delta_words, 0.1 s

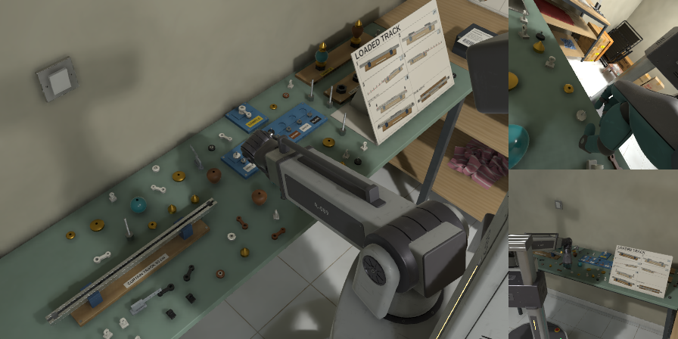R 121 1173 931, 1 100 0, 96 -1 -28, 14, tips 17 25 104, 18 71 105, 7 36 87, -9 31 78, -18 32 70. Base. Camera 1203, 0 74 67, 100 0 0

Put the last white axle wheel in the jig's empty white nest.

R right 3 down 3 away 3 tipaway 0 open 1t500500500i500499500m500500499r500500499l500500500 B500500500
